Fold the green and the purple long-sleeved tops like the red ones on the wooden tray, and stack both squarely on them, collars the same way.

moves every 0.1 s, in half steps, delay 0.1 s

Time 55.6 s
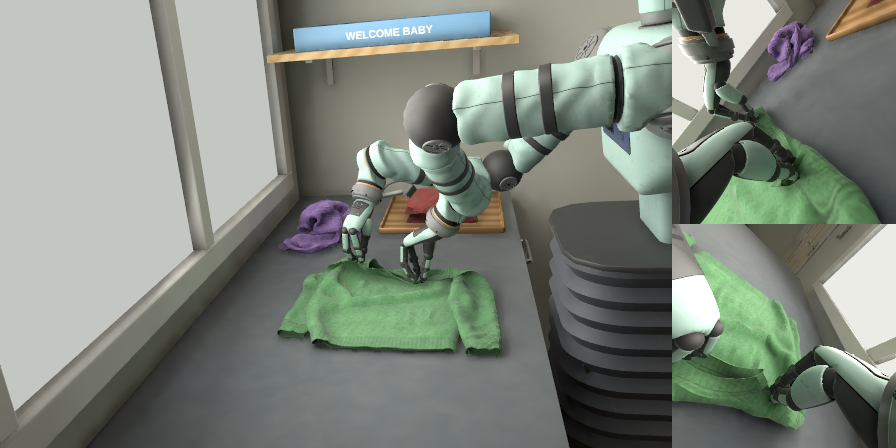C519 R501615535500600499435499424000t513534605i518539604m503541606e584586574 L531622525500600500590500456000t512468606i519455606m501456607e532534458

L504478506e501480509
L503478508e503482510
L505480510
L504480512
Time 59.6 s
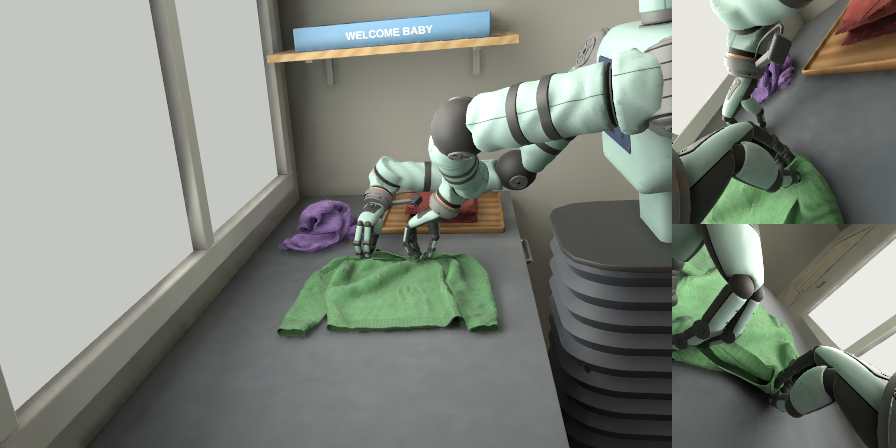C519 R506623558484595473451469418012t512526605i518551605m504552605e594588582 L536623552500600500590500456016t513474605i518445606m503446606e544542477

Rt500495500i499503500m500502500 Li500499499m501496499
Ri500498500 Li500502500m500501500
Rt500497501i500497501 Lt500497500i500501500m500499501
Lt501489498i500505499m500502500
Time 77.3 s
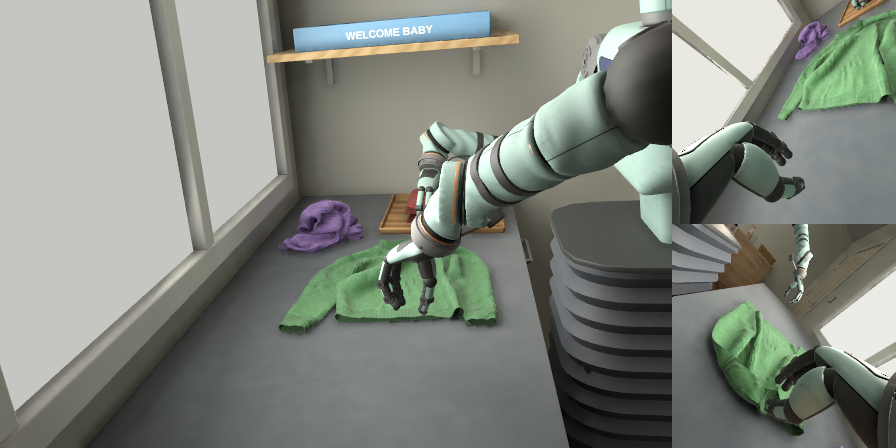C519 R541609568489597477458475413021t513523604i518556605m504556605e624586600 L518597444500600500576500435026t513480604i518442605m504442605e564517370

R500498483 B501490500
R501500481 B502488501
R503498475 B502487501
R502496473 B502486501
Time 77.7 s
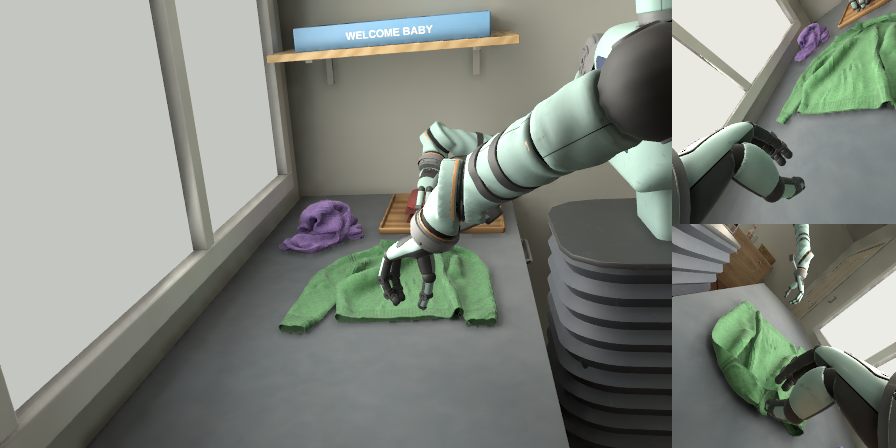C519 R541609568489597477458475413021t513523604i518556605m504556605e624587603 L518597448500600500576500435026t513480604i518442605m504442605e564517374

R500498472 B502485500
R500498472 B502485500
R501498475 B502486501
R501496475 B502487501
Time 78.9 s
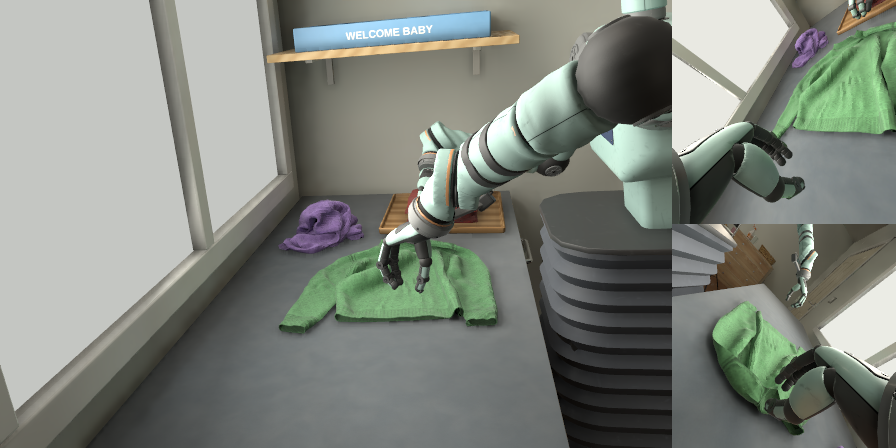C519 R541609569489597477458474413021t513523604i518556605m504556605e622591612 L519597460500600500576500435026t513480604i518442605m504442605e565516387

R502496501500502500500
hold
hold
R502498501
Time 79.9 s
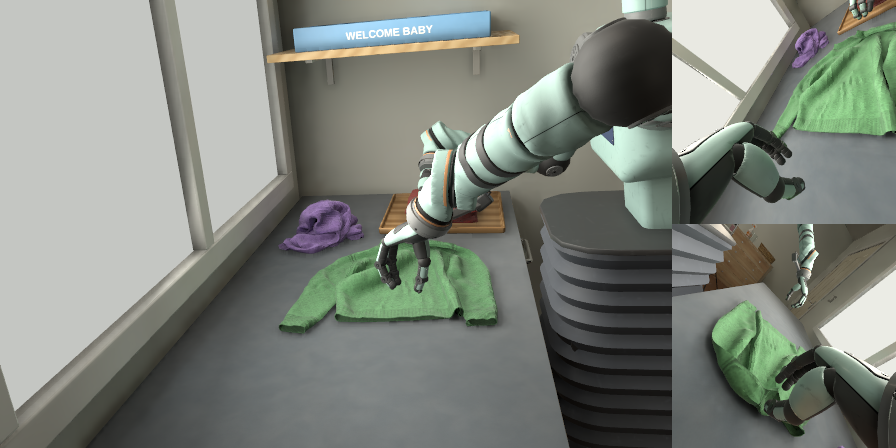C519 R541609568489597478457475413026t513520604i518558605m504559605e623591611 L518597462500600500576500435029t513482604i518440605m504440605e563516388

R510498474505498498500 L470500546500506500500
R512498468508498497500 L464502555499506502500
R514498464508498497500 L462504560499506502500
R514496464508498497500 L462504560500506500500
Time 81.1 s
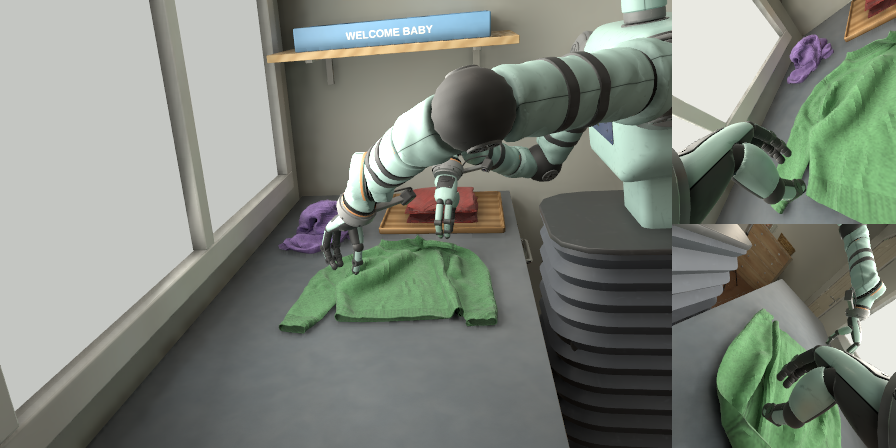C519 R549609547496600491461490408032t513517604i518562605m504561605e616592607 L494603498500600500567500426032t513483604i518439605m504438605e535526420

R514498464505496498500 L471516560502506501500
R514496464505494498500 L471514560502506501500
R517504461505494498500 L471518564499508502500
R518510458505492498500 L470520572499508502500
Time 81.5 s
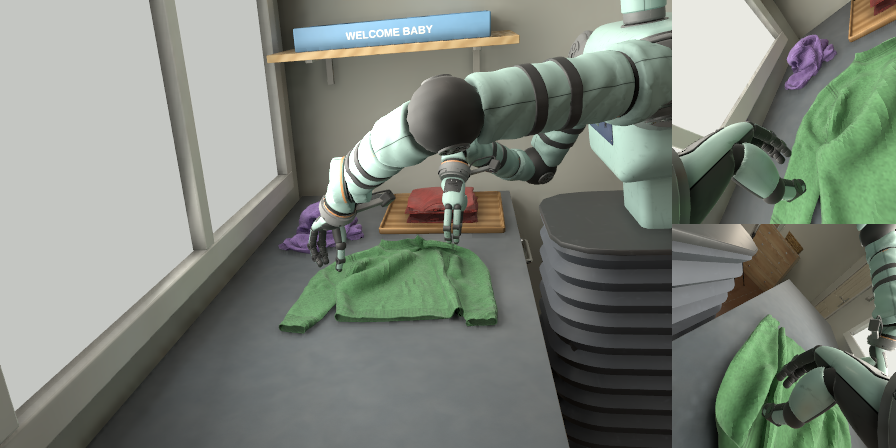C519 R552609539498600496465495407032t513517604i518562605m504561605e612593604 L487607512501600500563499422032t513483604i518439605m504438605e531530434

R519518456504492500500e493516467 L472524573501508503500
R519524460503492499500e502518467 L474530567501508503500
R517530468503492499500e506514472 L480534552502506501500
R511532476e509512478 L488536536502504501500
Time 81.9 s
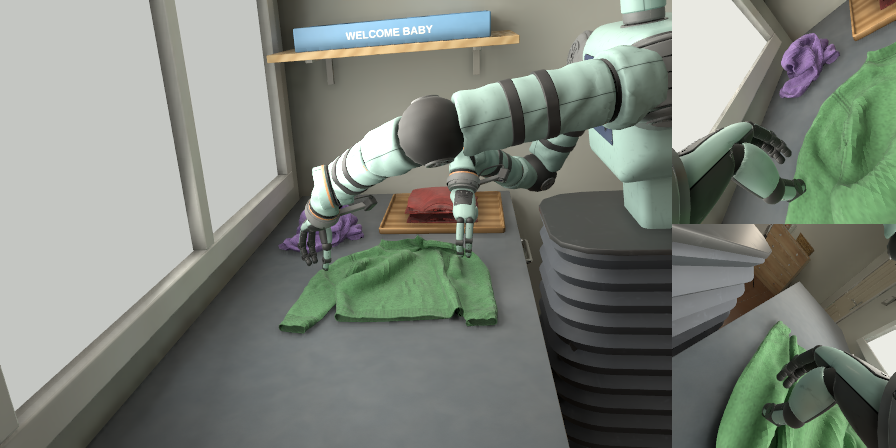C519 R556614530500600499470499405032t513517604i518562605m504561605e611596598 L480613528500600500558499418032t513483604i518439605m504438605e530539452

R507534488500498500500e515512484 L495538518
R503534497e517510489 L501536503499500502500
R501526498e512506492 L503526499
R503516499e507502494 L501516496
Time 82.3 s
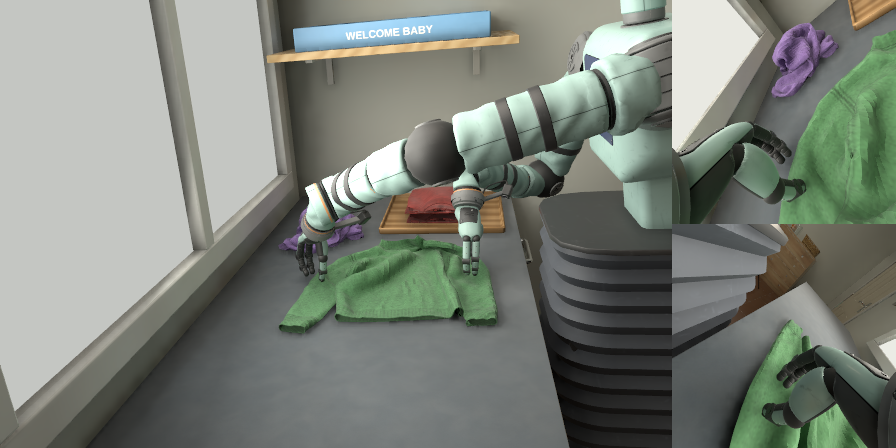C519 R557622527500600500473500404032t513517604i518562605m504561605e614599595 L479622533500600500556500417032t513483604i518439605m504438605e532548461

R502506501e503502497 L503506497
hold
hold
hold
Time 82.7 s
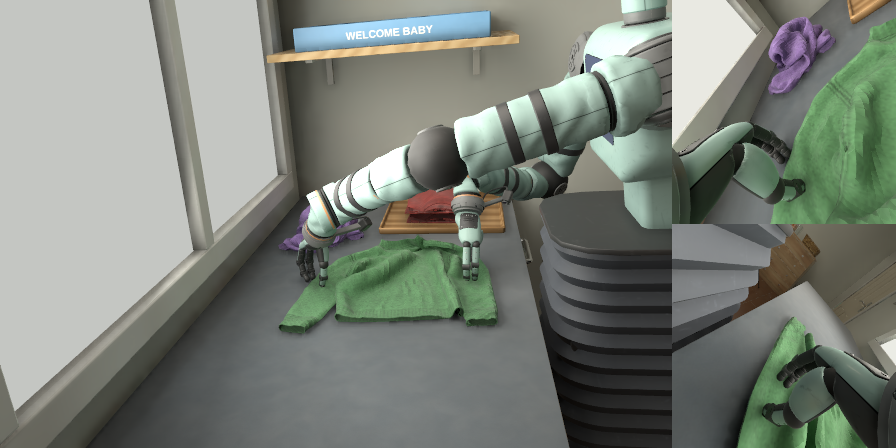C519 R557624527500600499473499404032t512517604i518562605m503562605e615599594 L478624533500600500556500417031t513483604i518439605m504438605e533549462

Rt500504500i500495500m500495500 Lt500496500i500505500m500505500
hold
Rt500504500m500495500 Li500505500m500505500
Rt500504500i500495500m500495500 Lt500496500i500505500m500505500
Ri500495500m500495500 Lt500496500i500505500m500505500
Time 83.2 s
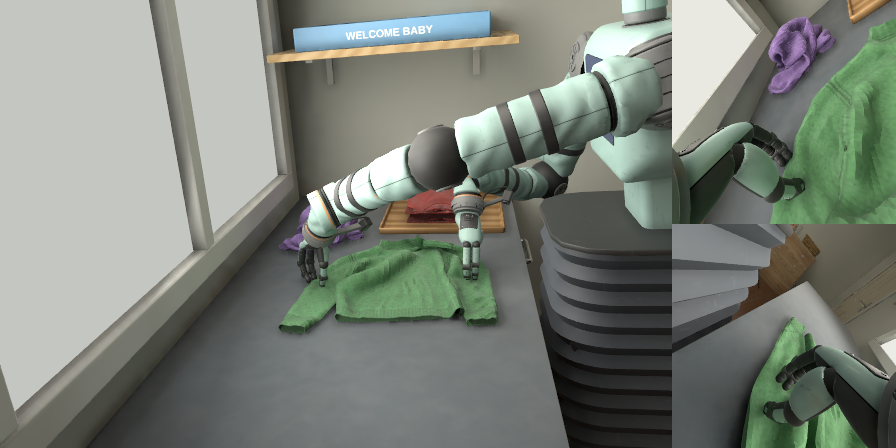C519 R557624527500600499473499404026t512520604i518558605m503557605e615599594 L479624532500600499556500417025t512481604i518444605m504443605e533549462

Rt500504500i500495500m500495500 Lt500495500i500505500m500505500
Rt500504500i500494500m500495500 Li500505500m500505500
Rt500504500i500494500m500495500 Lt500494500i500505500m500505500
Rt500504500i500493500m500495500 Lt500494500i500506500m500505500
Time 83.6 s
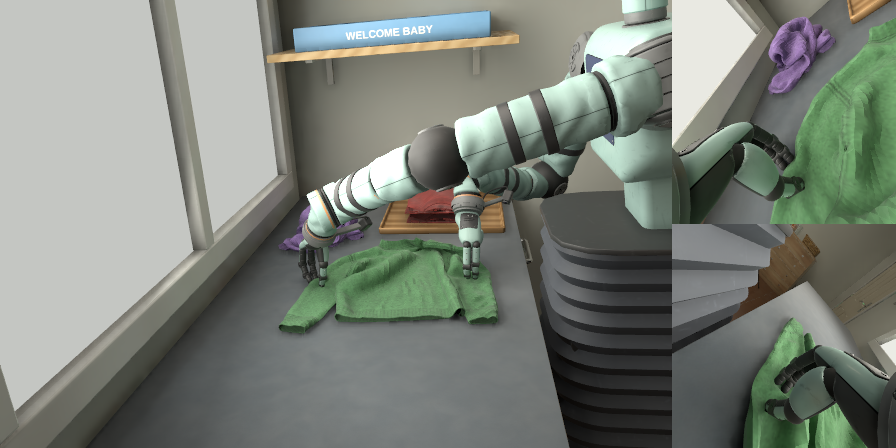C519 R557624527500600499473499404018t512523604i518554606m503552606e615599594 L479624532500600499556500417018t512480605i518449606m504450605e533549462

Rt500504500i500492499m500494500 Lt500498500i500506500m500505500
Rt500505500i500492499m500494500 Li500506500m500505500
Rt500505500i500491499m500494500 Li500506499m500505500
Rt500505500m500494500 Li500507498m500505500
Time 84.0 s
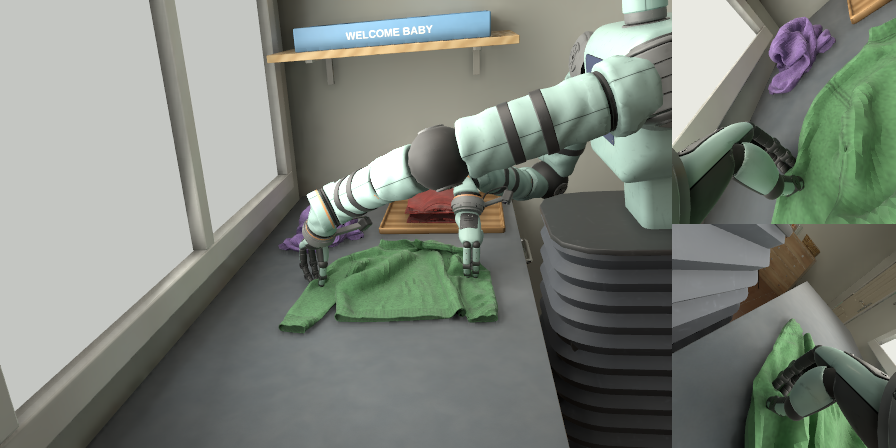C519 R557624527500600499473499404008t512526605i518547606m503546606e615599594 L479624532500600499556500417011t512479605i518455606m504455605e533549462

Rt500506500i500493499m500494500 Lm500505499
Rt500506500i500493498m500494499 Lt501493498i500502499m500501499
Rt501507499 Lt501485496i499505498m500502498
Rt501507498 Lt502478493i498509496m500504497
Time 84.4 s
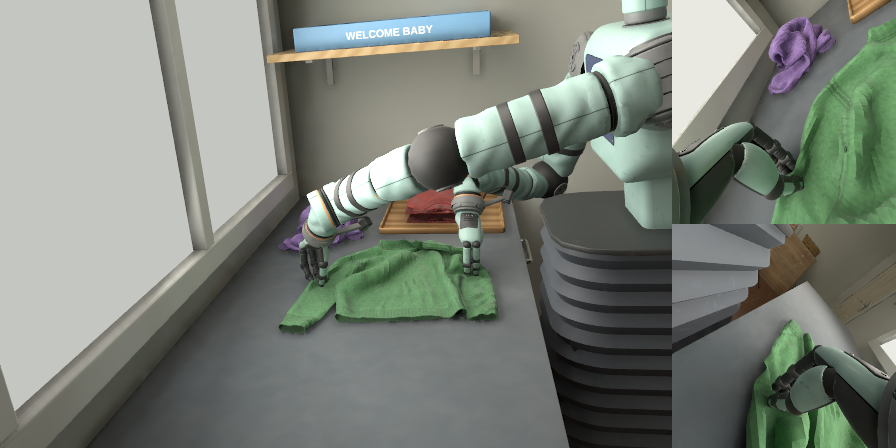C519 R557623527500600499473499404000t512529605i518541605m503541606e615599594 L479624532500600499556500417006t512479605i518461604m504460605e533549462

Rt502516495i498491496m501494497 Lt502479493i498511495m500505497
Rt502523491i497487494m501492496
Rt503525490i497485493m501491496 Lt503480493
Li499512494m501505498
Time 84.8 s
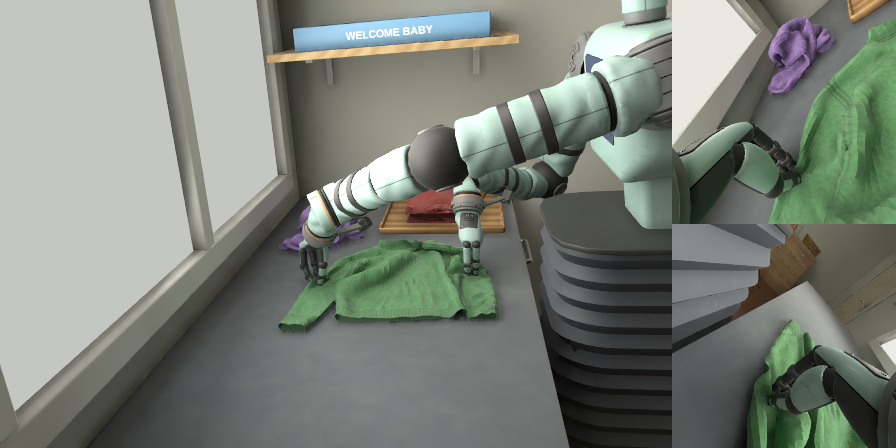C519 R557624527500600500473500404000t512530605i518540605m504540606e615599594 L479624532500600499556500417000t513474604i518461604m503461604e533550462

Rm500492495 Lt502479493m501506498
Li498513494
hold
Rt503525490 Lt502479492
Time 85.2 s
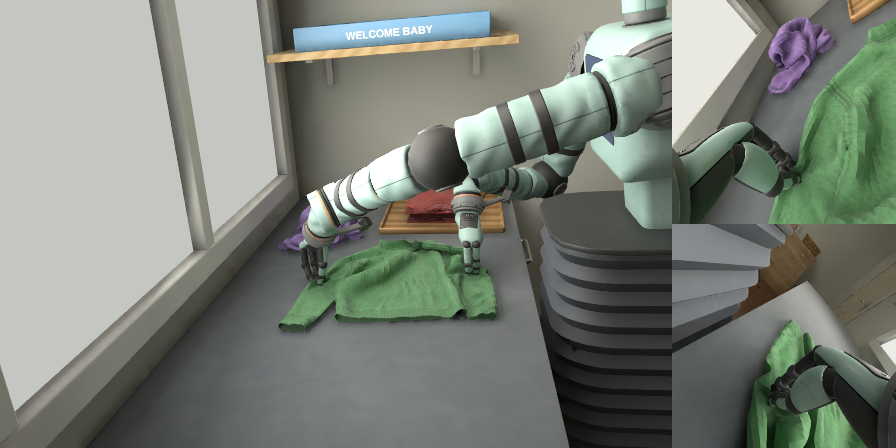C519 R557624527500600500473500404000t512530605i519539604m505539606e615599594 L479624532500600500556500417000t512473604i517461604m505461605e533550462

Lt502478492m499506497
hold
hold
Lt503477492i498514493m502506497
hold
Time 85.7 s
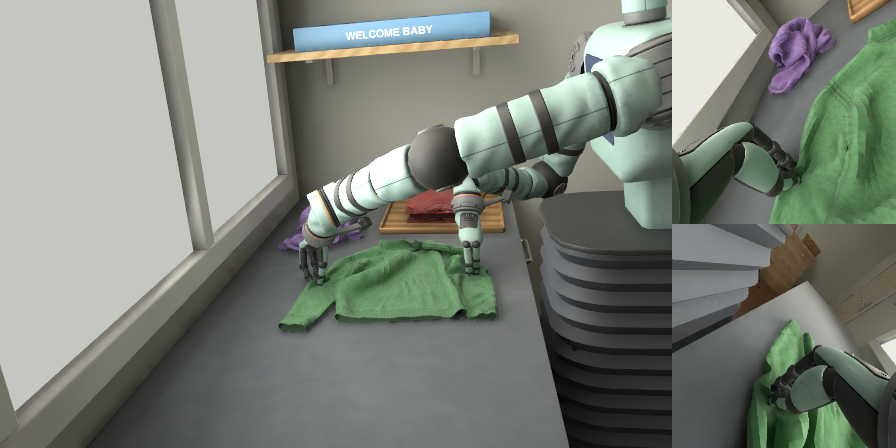C519 R557624527500600500473500404000t513530605i519539605m505539606e615599594 L479624533500600500556500417000t512474604i517461604m502462605e533549462

hold
Lm501507496
hold
hold
hold
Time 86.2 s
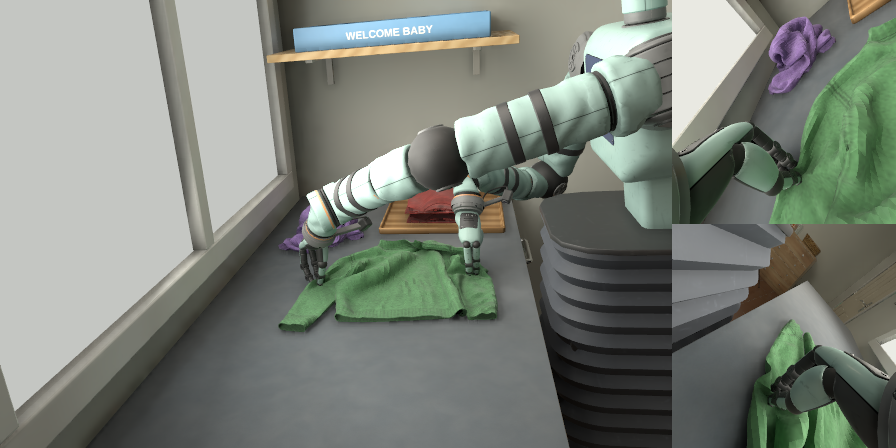C519 R557624527500600500473500404000t513530605i519539605m505539606e615599594 L478624532500600500556500417000t513473605i518461604m503462605e533549462

Lt502476491
R503500499500498500500 L502498501502500501500
R504494500500496500500 L500492500506500502500
R506488500500494500500 L497486501511500506500
R513482501500492500500 L495482502514500509500
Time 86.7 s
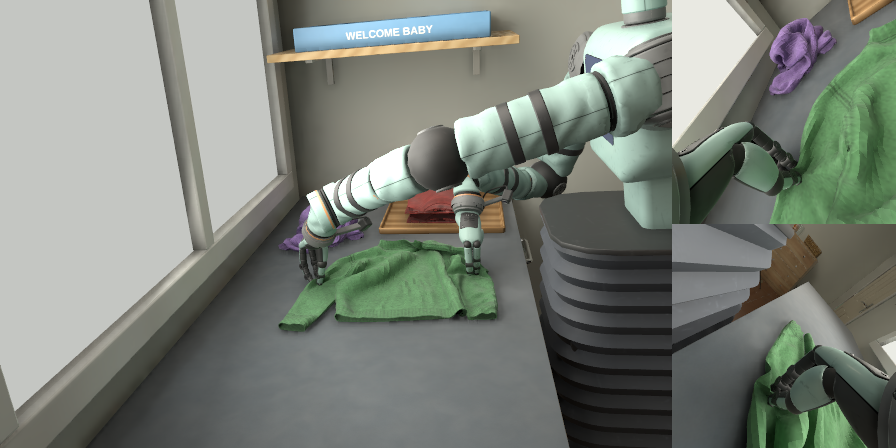C519 R557623527500600500474500403000t513530605i519539605m506539606e615599595 L478623533499600501556501417000t513473605i518461604m503462605e533549461

R517484500500490500500 L493482502514500509500
R521488502500490500500 L492486503514498509500
R523492502500490500500 L490492505514496509500
R525494501500490500500 L488494504512494509500
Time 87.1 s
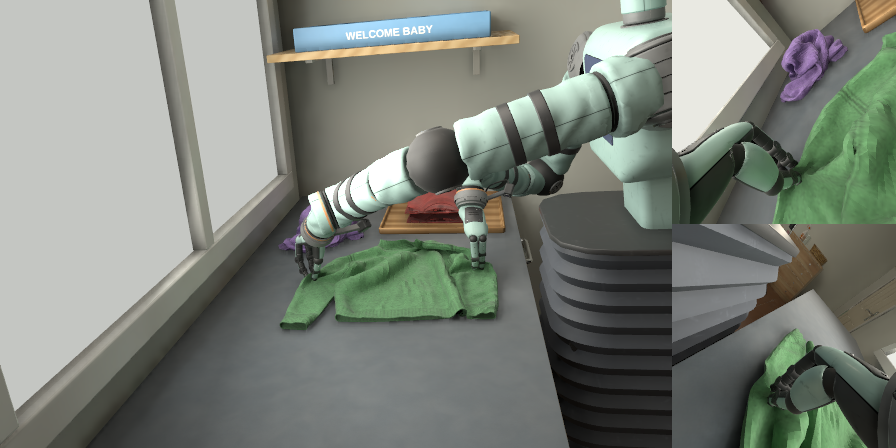C519 R560621527500600500480500402000t513530605i519539605m506539606e614598597 L476621534493599510556512418000t513473605i518461604m503462605e533549458

R527496502501492498500 L487496506512494509500
R532496501501492498500 L485496507510492508500
R530498501500494500500e518500503 L487496506509492505500
R523498502500496500500e517502500 L492496505507494505500
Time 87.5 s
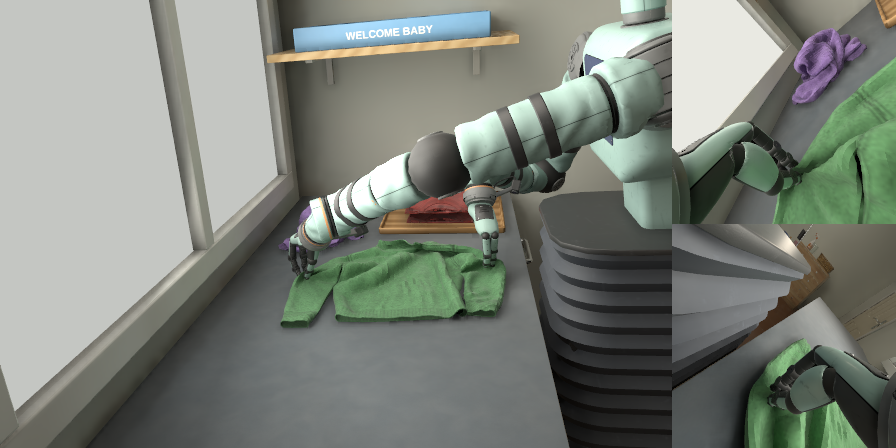C519 R566620528500600500487500401000t513530605i519539605m506539606e616597600 L471620536485597519559524423000t513473605i518461605m503462605e533551458

R516498502500496500500 L496496500
L500496500501498503500
hold
hold
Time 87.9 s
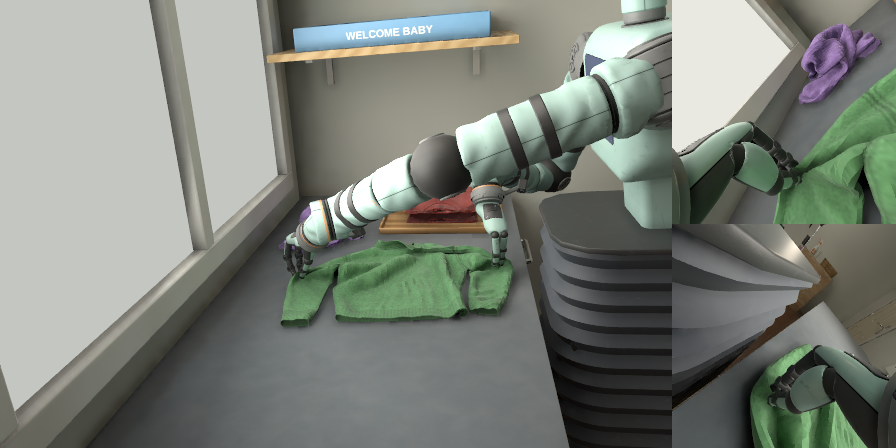C519 R570620528500600500490500401000t512530605i519539605m506539606e619597600 L469620537483596521561528425000t513473605i518461605m503462605e534552460

hold
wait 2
R501496496
hold
hold
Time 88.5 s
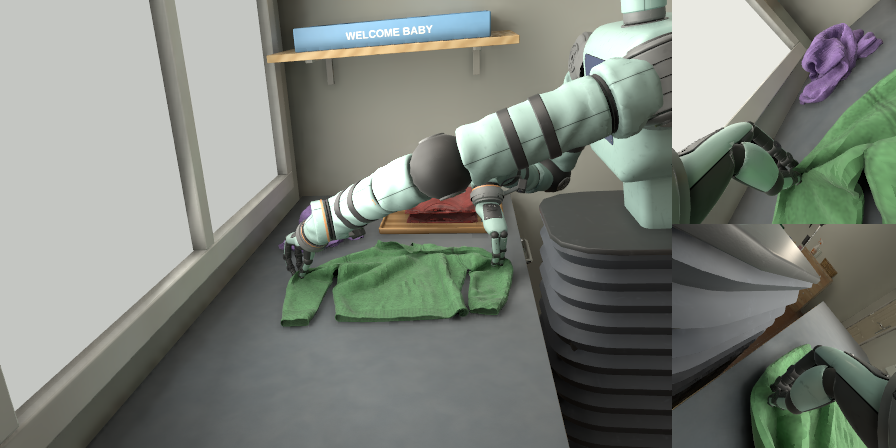C519 R569620528500600500490500401000t512530605i519539605m506539606e619597600 L469620537482596521561528425000t513473605i519461605m503462605e534552460

hold
R503498499
R502498501 L506496500
R503498503 L506496502
R506498507500498500500 L505496508504498501500
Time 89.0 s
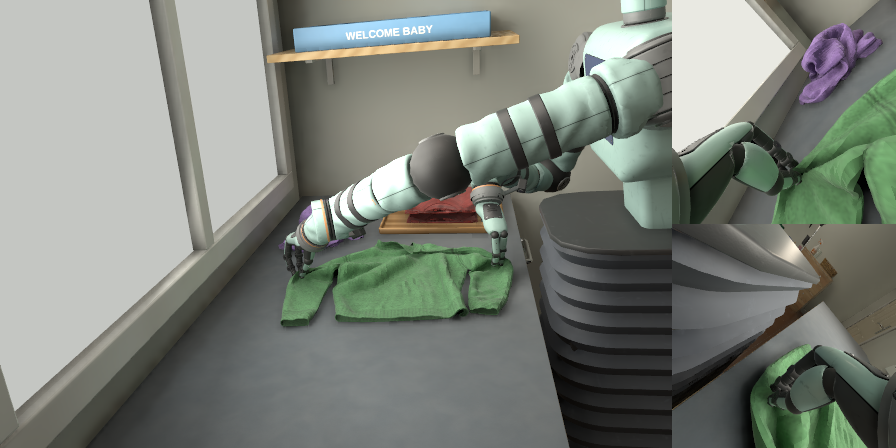C519 R569620528500600500490500401000t512530605i519539605m506539606e619597600 L470620537482596521561528425000t513473605i519461605m503462605e534552460

R508496512500496500500 L504494517505496504500
R509496516500494500500 L507494522505496504500e507512515
R510496519500494500500 L506496524505496504500e509516516
R510496519500494500500 L506496524506496507500e513524518
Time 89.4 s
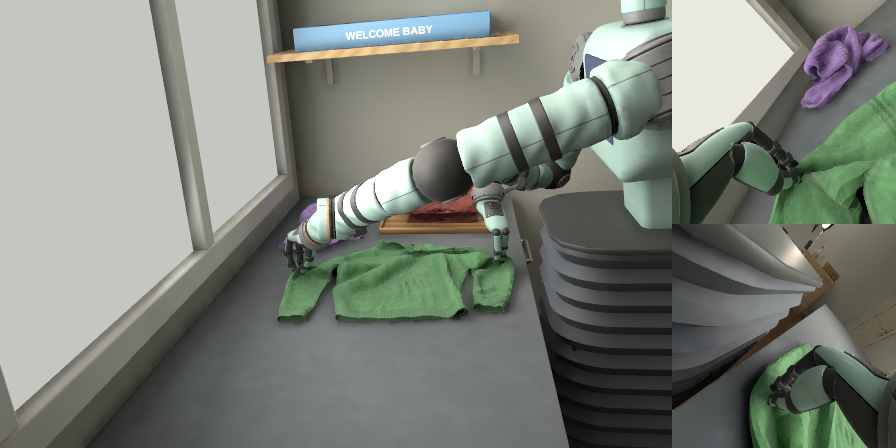C519 R571620531500600500493500400000t512530605i519539605m506540606e620596602 L470620541480595524562531428000t513473605i519461605m503462605e535554462

R510496519500494500500 L504496523506494507500e514526518
R510496519500494500500 L504496523506494507500e517524522
R512498519500494500500 L502498522506494507500e517524523
R511498517502494501500 L502496522507494505500e517522528
